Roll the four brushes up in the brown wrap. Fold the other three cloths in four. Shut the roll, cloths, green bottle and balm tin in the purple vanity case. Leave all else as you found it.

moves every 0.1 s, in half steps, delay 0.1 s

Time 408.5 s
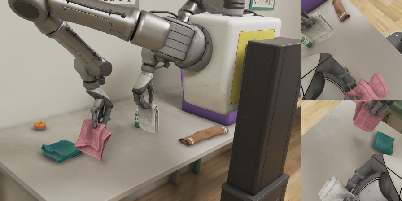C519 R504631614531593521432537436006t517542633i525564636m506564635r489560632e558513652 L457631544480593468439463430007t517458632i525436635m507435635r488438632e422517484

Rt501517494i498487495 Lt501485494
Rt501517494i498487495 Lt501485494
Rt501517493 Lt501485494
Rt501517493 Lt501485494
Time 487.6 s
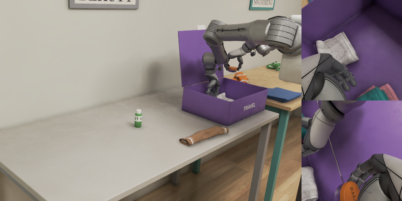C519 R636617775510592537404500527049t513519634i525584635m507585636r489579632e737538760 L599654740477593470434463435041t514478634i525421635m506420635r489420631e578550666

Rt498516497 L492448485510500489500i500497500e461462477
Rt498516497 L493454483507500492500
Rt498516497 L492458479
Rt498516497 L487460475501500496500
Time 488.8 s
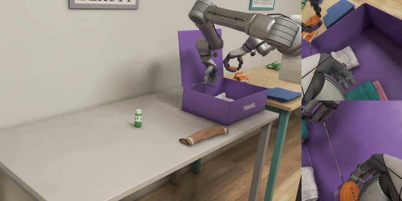C519 R636617775510592537404500527049t513519634i525584635m507585636r489579632e737538760 L592631726486597479431475432047t513481634i525417635m506417635r489417631e559527651

Rt498516497
Rt498516497
Rt498516497 L501498496
Rt498516497
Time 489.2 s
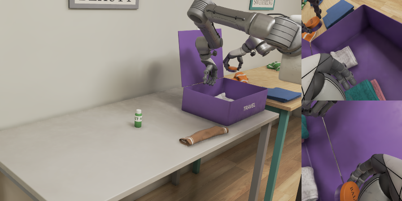C519 R636617775510592537404500527049t513519634i525584635m507585636r489579632e737538760 L591630725486597478431475432047t513481634i525417635m506417635r489417631e558526650

Rt498516497 L501500496503498499500t500499500i500501500m500501500
Rt498516497 L499502496504492499500
Rt498516497 L500504494506486500500t500498500i500502500m500502500r500502500
Rt498516497 L501504492508482501500t500495499m500501500
Rt498516497 L503508490508480501500t500499500i499500500m500500501r500501500e518468510
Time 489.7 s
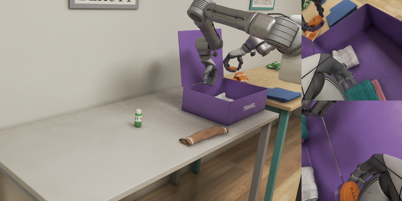C519 R636617775511592537404500527049t513519634i525584635m507585636r489579632e737538760 L591631725488597480436477427045t514480634i525419635m506419635r489418631e559523649

Rt498516497 L502508492511476499500t500499500i500502500m500502500r500502500e535452522
Rt498516497 L503508490511476499500t500496500i500503500m500501500r500504500e533460521
Rt498516497 L504508487509478499500t500501500i501500500r500501500e485506487
Rt498516497 L507510485509480499500t500498500i500502500m500503500r500502500e441558456
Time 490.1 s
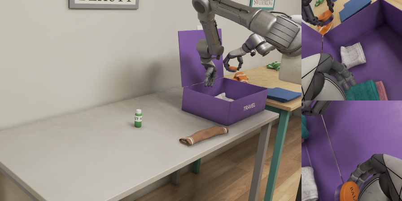C519 R636617775510592537404500527049t513519634i525584635m507585636r489579632e737538760 L591633724491598485449482416039t514476634i525421635m506420635r489421631e562516651

Rt498516497 L501510485511478497500t500497500i500502500m500501500r500503500e427584440
Rt498516497 L500510487513474498500t500499500i500501500r500501500
Rt498516497 L501512490515468499500t500498500i500503500m500503500r500503500
Rt498516497 L506514489515464499500t501496500i500504500m500505500r500504500
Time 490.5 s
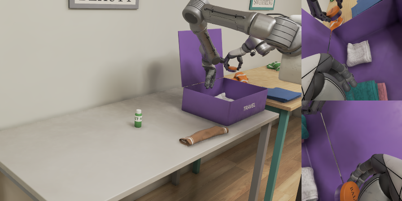C519 R636617775511592538404500527049t513519634i525584635m507585636r489579632e737538760 L592635722494600492467491406037t514475634i525423635m506422635r489423631e548535637

Rt498516497 L506514489517464499500i500505500m500505500r500505500
Rt498516497 L504516489516464501500t501496500i500505500m500505500r500505500
Rt498516497 L502516488517462499500t501496500i500505500m500505500r500504500
Rt498516497 L502516488517464499500i500505500m500505500r500504500
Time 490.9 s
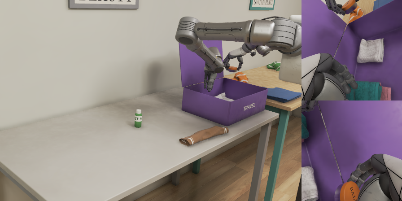C519 R636617775510592537404500527049t513519634i525584635m507585636r489579632e737538760 L593638721495600501490501401026t515471634i525428635m506428635r489429631e543556627

Rt498516497 L504516487515466501500t501496500i500505500m500505500r500504500e505572478
Rt498516497 L504514489515468501500t501497500m500504500e509560486
Rt498516497 L506514489513468500500t501496500i500504500m500504500r500503500e513562487
Rt498516497 L503512490513470500500t501496500m500503500e514560488
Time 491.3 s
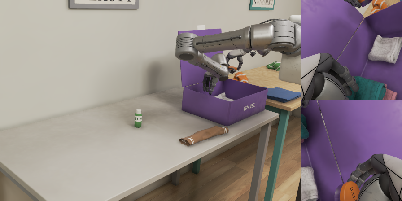C519 R636617775510592537404500527049t513519634i525584635m507585636r489579632e737538760 L593641719495599511515512402016t516466634i525434635m506434635r489433631e544570623

Rt498516497 L503512490513472500500t500497499m500501499r500503500e515552492
Rt498516497 L503510490511476499500t501490497i499506498m500503499e516546495
Rt498516497 L503508490508480501500t500499500i500502500m500502500r500502500e516538497
Rt498516497 L502506492506484500500t499502501i500499500m500499501e513528500
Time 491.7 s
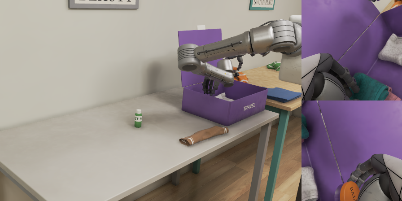C519 R636617775510592537404500527049t513519634i525584635m507585636r489579632e737538760 L594644718493598517534519408005t517459633i525439634m506437634r489436631e547580621

Rt498516497 L504506495506488500500t500498500i500502500m500501500r500501500
Rt498516497 L501502496504492501500t500501501i500500501m500501500
Rt498516497 Lt500498500i500501500
Rt498516497 Lt500491497i499505498m500503499
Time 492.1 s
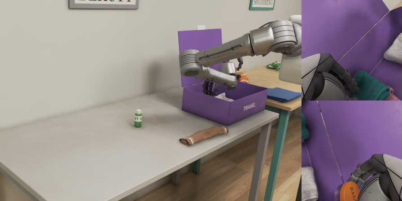C519 R636617775510592537404500527049t513519634i525584635m507585636r489579632e737538760 L594645717491598520541522411006t517461634i525439635m506438635r489437631e549583621

Rt498516497 Lt500500501i500499500m500500501
Rt498516497 Lm500500501
Rt498516497 L501504498t499505502
Rt498516497 L501512498
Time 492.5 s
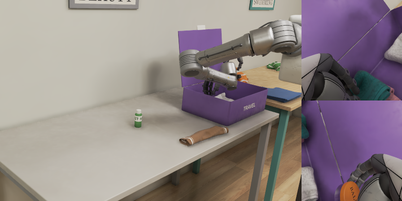C519 R636617775511592537404500527049t513519634i525584635m507585636r489579632e737538760 L594645717491598520541522411005t517460635i525439635m506438636r489437631e549583621

Rt499516497 L501520496
Rt499516497 L499524496
Rt499516497 L499526497
Rt499516497 L501524498
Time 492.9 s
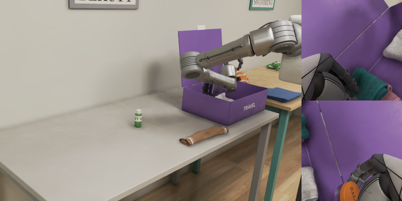C519 R636617775511592537404500527049t513519634i525584635m507585636r489579632e737538760 L594650717491598520541522411006t517461635i525438635m506438636r489437631e550586620

Rt499516497 L501522498e506508502
Rt499516497 L499520497
Rt499516497 L496514499
Rt499516497 L491510503
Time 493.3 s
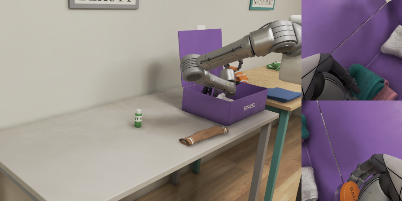C519 R636617775510592537404500527049t513519634i525584635m507585636r489579632e737538760 L594654718491598520541522411006t517461635i525438635m506438636r489437631e551588620

Rt499516497 L484506510
Rt499516497 L481504515
Rt499516497 L478502516
Rt499516497 L481500515504500501500
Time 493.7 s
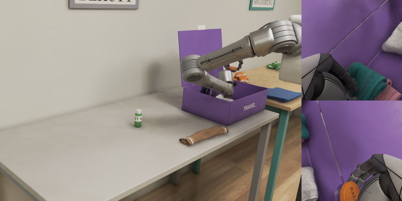C519 R636617775511592537404500527049t513519634i525584635m507585636r489579632e737538760 L590656720491598520541522411006t517461635i525438635m506438636r489438631e552588621

Rt499516497 L481500513506500502500e499496502
Rt499516497 L479500512508500502500
Rt499516497 L479498512509500505500
Rt499516497 L480496510509500505500
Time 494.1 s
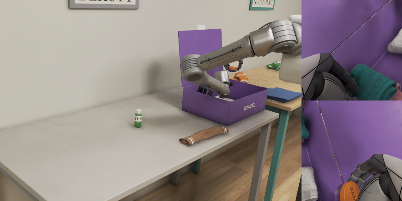C519 R636617775511592537404500527049t513519634i525584635m507585636r489579632e737538760 L586656724489597524540526412006t517461635i525438635m506438636r489438631e552588621

Rt499516497 L480494510511500504500
Rt499516497 L480490510513500504500
Rt499516497 L480490510511500506500
Rt499516497 L482492509509500505500
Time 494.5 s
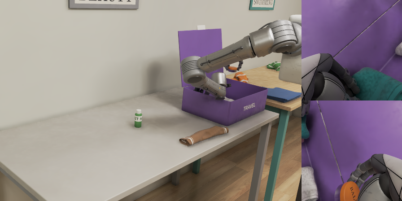C519 R636617775511592537404500527049t513519634i525584635m507585636r489579632e737538760 L582655727486594531539534415006t517461635i525438635m506438636r489438631e552590619

Rt499516497 L482496509509500505500
Rt499516497 L483498507508500502500e500502500
Rt499516497 L485500506506500502500
Rt499516497 L488500505
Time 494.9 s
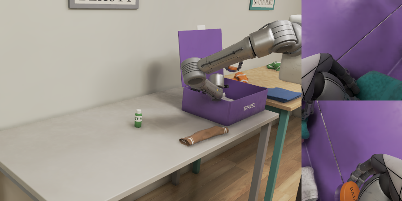C519 R636617775510592537404500527049t513519634i525584635m507585636r489579632e737538760 L578655730484592536538540416006t517461635i525438635m506438636r489438631e552591618

Rt499516497 L495500503502500501500
Rt499516497 L498498499
Rt499516497
Rt499516497
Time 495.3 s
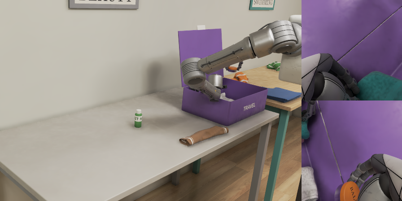C519 R636617775510592538404500527049t513519634i525584635m507585636r489579632e737538760 L577655731483591537538541417006t517461635i525438635m506438636r489438631e552591618

Rt499516497 L499496497t500501500m500499500
Rt499516497 L501484498498502499500t500502500i500499500m500498500r500499500
Rt499516497 L501468496496502499500t500501500m500499500
Rt499516497 L501454496493504496500t500503500i500497500m500497500r500496500e480458508
Rt499516497 L503446497491506495500t500501500i500499500m500499500r500499500e475444511
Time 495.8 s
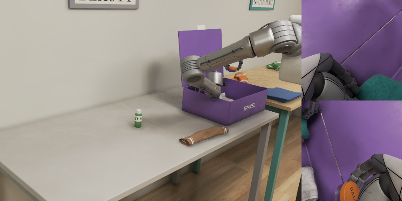C519 R636617775511592537404500527049t513519634i525584635m507585636r489579632e737538760 L577650731485593535537538415009t516462635i525437635m506437636r489436631e550586619

Rt499516497 L502444494489508494500t499504500i500496500m500496500r500496500e475440511
R499498496t499516497 L503448490487510496500t500501500i500499500m500499500r500499500e475438507
R498498493t499516497 L502446482487514496500t499503500i500496500m500496500r500496500e471428499
R497498491t499516497 L499444472485518493500t500500499i500499500m500500499r500499500
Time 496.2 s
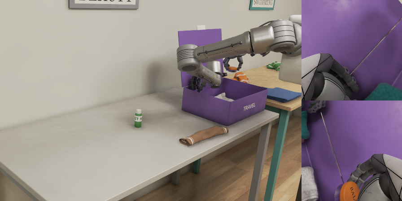C519 R636617775510592537404500527049t513519634i525584635m507585636r489579632e737538760 L578639729490596527531529410015t516465635i525434635m506434636r489433631e544573620

R494498487t499516497 L493444462484520493500t499504500i500496500m500496500r500497500
R492500485t499516497 L491446455484524493500t500501500i500499500m500499500r499500500
R491502482t499516497 L486452453484524493500t499504500i500497500m500496500r500497500
R490502480t499516497 L481456454484524493500t500501500i500499500m500499500r500499500
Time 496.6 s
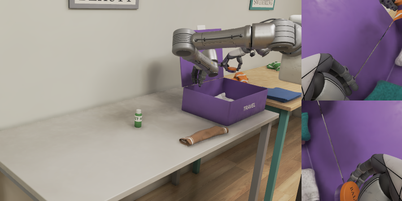C519 R634618773511592537404500527049t513519634i525584635m507585636r489579632e736539761 L576628720499599517517517403020t516468634i525431635m506431635r488431631e537555614

R488502479t499516497 L474464456487520496500t499504500i500496500m500496500r500495500
R488502479t499516497 L467474458489518496500t500501500i500499500m500499500r500499500e490424474
R483506475t499516497 L460482455490516497500t499504500i500496500m500496500r500496500e491430470
R478508470500502500500t499516497 L453482451492514498500t500501500i500499500m500499500r500499500e494432467
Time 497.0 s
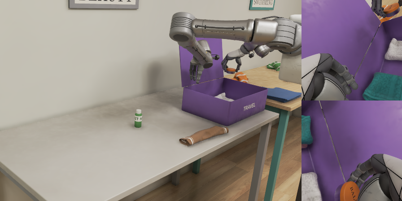C519 R631619769510592538404500527049t513519634i525584635m507585636r489579632e732541762 L570622711503600509504509400026t515470634i525428635m506428635r489427631e535539607

R474512464500504500500t499516497 L446486445492514498500t499504500i500496500m500496500r500496500e496436461
R470512463500504500500t499516497 L439484440492514498500t500501500i500499500m500499500r500499500e500430462
R471516461500504500500t499516497 L437488435492512498500t499504500i500496500m500496500r500496500e504428468
R469518460502506501500t499516497 L436490433492512498500t500501500i500499500m500499500r500499500
